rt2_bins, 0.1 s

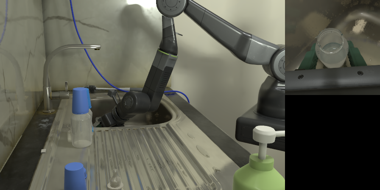R 648 295 773, 79 0 -62, -1 -100 -2, 52. Camera -139 1115 1187, 56 -79 -23, -82 -58 0

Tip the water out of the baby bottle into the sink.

0 126 127 135 128 128 128 157
